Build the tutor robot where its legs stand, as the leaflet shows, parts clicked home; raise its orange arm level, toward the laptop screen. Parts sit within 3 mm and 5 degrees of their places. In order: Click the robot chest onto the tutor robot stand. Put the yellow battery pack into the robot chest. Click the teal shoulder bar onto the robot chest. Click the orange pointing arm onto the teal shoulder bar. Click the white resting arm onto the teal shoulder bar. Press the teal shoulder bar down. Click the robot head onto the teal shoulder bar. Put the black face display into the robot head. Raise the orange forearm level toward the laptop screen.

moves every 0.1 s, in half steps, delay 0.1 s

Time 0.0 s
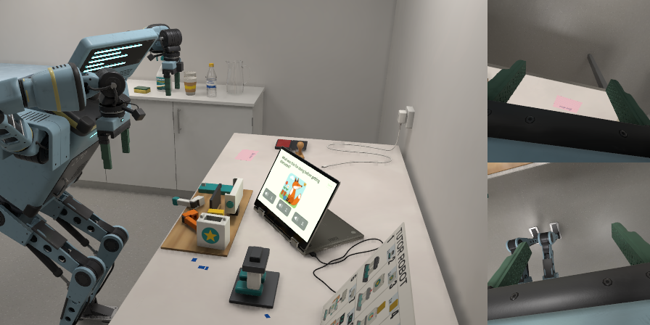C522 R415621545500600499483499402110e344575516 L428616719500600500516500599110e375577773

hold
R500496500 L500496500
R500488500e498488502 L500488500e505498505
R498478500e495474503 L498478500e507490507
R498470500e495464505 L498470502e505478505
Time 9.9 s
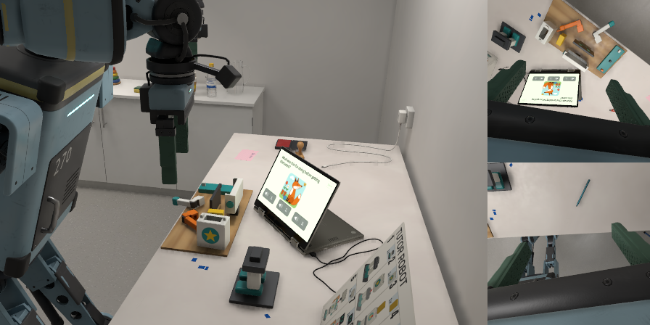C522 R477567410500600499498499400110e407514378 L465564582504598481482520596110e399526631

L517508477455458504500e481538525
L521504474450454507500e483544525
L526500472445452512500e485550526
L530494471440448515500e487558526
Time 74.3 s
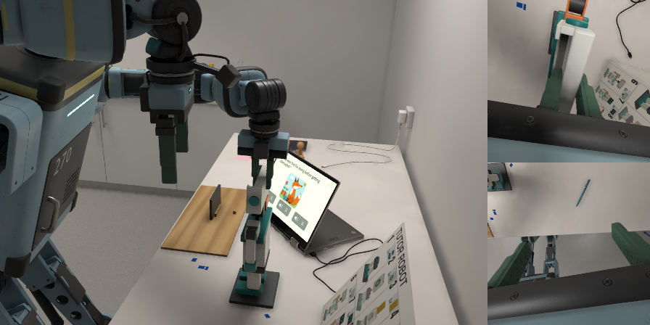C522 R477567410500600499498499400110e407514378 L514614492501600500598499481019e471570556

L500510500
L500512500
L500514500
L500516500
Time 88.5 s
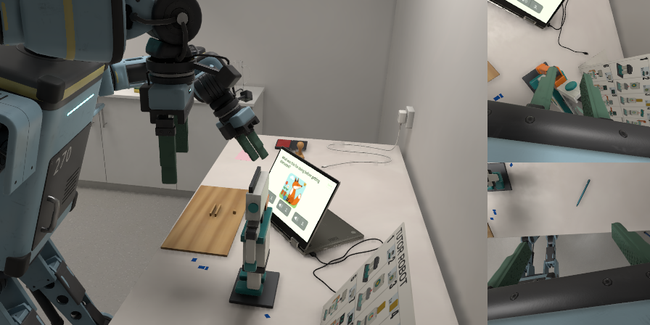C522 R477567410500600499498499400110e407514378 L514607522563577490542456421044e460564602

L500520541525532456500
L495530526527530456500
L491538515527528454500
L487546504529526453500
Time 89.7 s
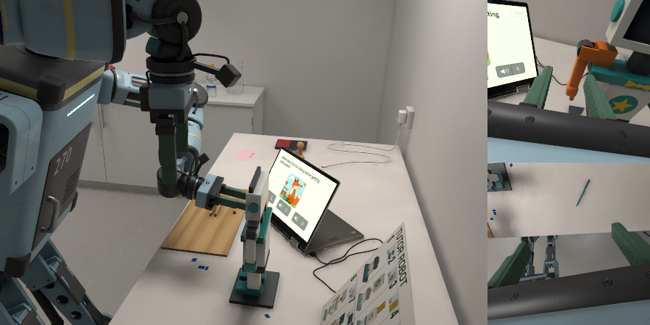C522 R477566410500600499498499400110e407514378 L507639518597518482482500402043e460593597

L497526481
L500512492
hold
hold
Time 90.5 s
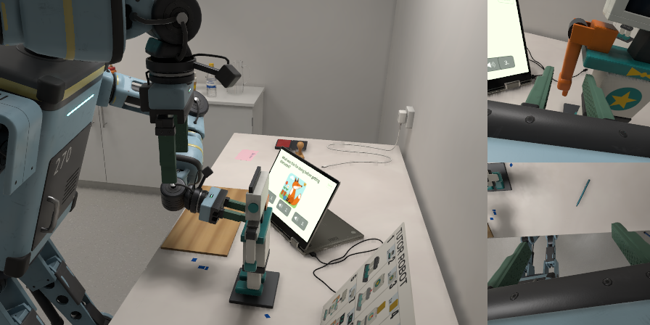C522 R477567410500600499498499400110e407514378 L511645514597517481481499402040e461598591

L534506492
L525504495e506494489
L513502498
L504500501500500498460
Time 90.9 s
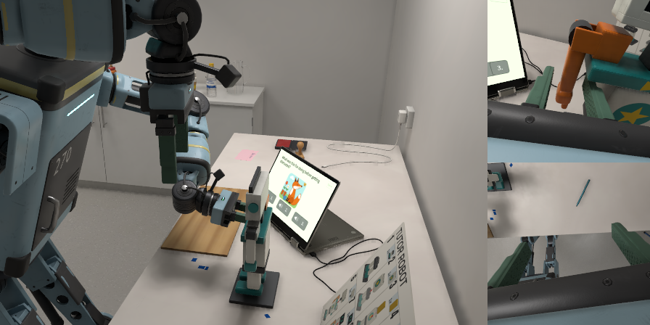C522 R477567410500600499498499400110e407514378 L518646513597517481481499402040e462597588

hold
L500500500500500500500
hold
hold
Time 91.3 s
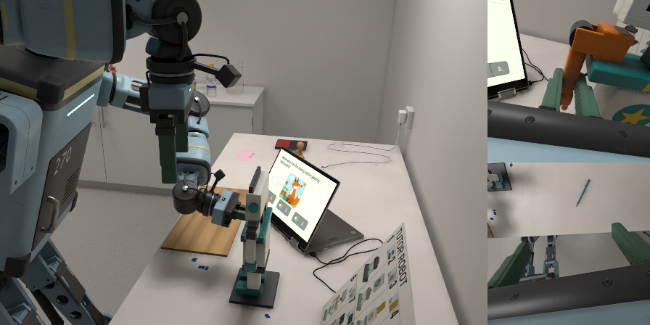C522 R477567410500600499498499400110e407514378 L518646513597516481481500402017e462597588

L502500502508500500500
L501500506517500497500
L502500511523500496500
L502498513529500495500
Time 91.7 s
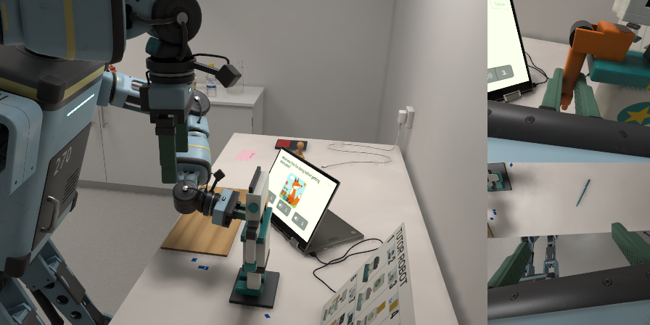C522 R477567410500600499498499400110e407514378 L518646514597516482481508402017e462596588

L503496515534500494500
L503496515538500493500
L503494517542500492500
L505492519544500492500e504490501
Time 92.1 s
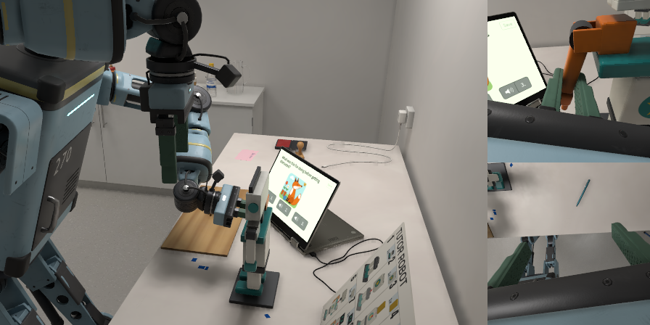C522 R477567410500600499498499400110e407514378 L519645518598515487482538409017e464592587

L503490517547500491500e499498506
L503488517549500491500e497502507
L503486517551500491500e502492500
L503484515551498489500e502492500
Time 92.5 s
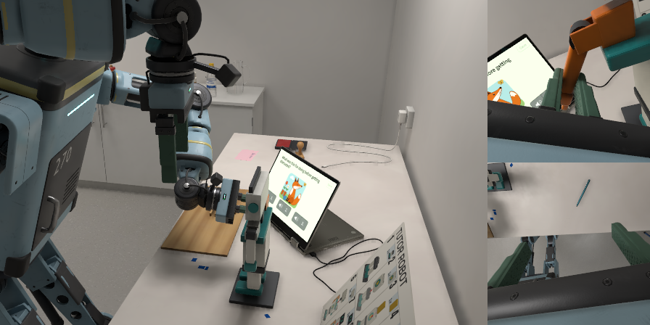C522 R477567410500600499498499400110e407514378 L520642523599512492486568428017e464591589

L504482513551498489500e500496502
L502482511549500491500e499500504
L502480509547500491500e499500504
L501480506547500491500e497502506
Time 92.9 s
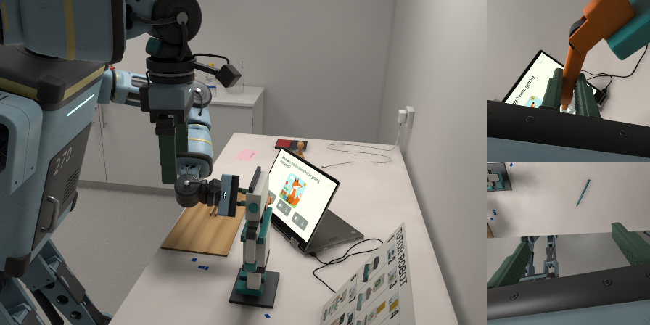C522 R477567410500600499498499400110e407514378 L521639525600507495491588453017e464590589

L501480504545500490500e497502504
L500482502540498491500
L500484500536498493500
L500486498532500492500
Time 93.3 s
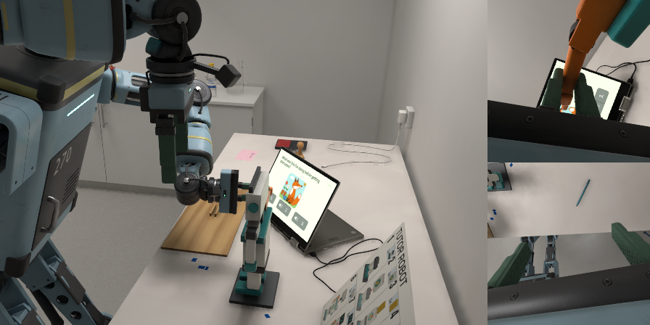C522 R477567410500600499498499400110e407514378 L521634527600502497498599485017e464588590

L500488498528500493500
L498492498521500496500
L499496496513500496500
L499500496504500499523
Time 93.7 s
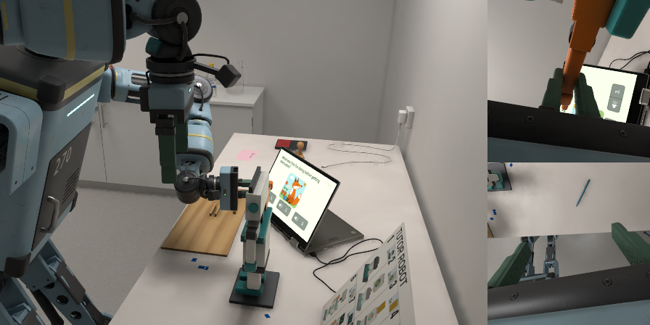C522 R477567410500600499498499400110e407514378 L521632527600499498501600501017e465586589

hold
hold
hold
L498500502
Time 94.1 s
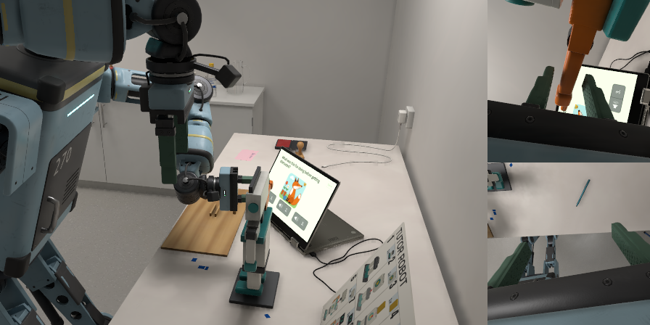C522 R477567410500600499498499400110e407514378 L521632526600499497501600501040e465586588

L481500503
L461500501500500500514
L439502501
L424500502500500498530e487534516
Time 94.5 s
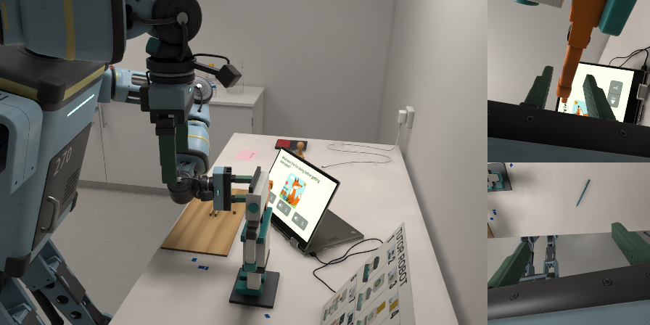C522 R477567410500600499498499400110e407514378 L513632527600499497501600501054e465587589

L424500504e482544521
L432502503500498500512e478546518
L449500502e484534511
L465500502e486526510
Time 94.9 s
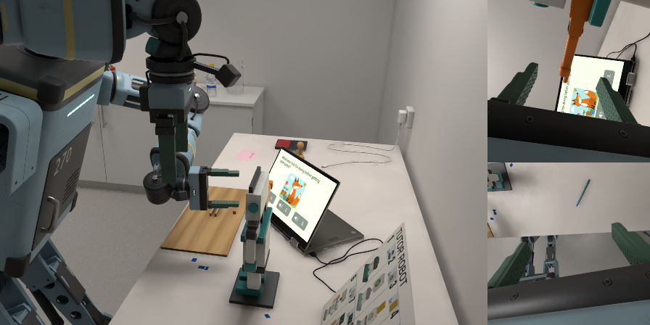C522 R477566410500600499498499400110e407514378 L499632527600499498501600501080e461594593

L484502501e491518506
L496500499
hold
hold
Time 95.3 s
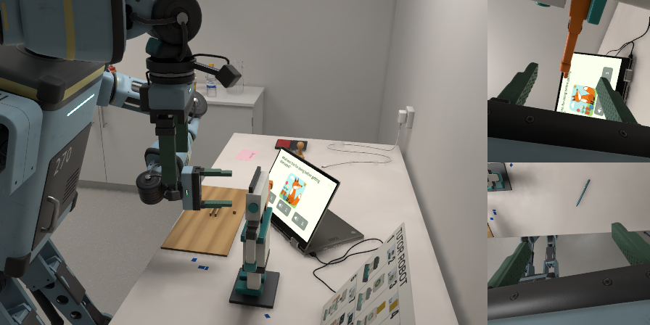C522 R477567410500600499498499400110e407514378 L496632527600499498501600501080e459598594

hold
hold
hold
hold
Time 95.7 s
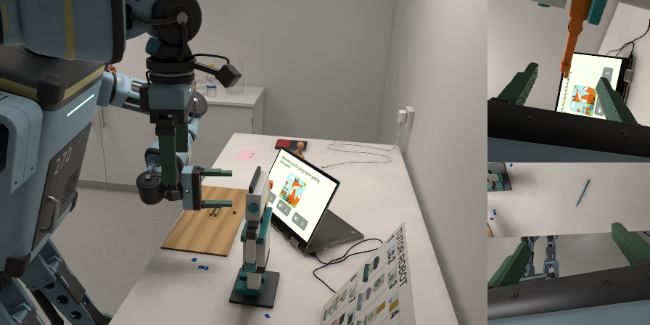C522 R477567410500600499498499400110e407514378 L496632527600499498501600501080e460598594

hold
hold
hold
hold
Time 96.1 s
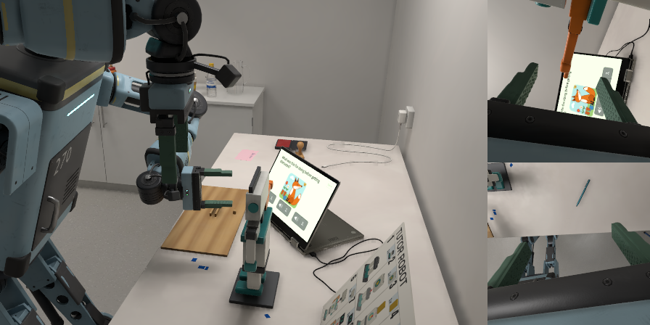C522 R477567410500600499498499400110e407514378 L496632527600499498501600501080e460598594

done
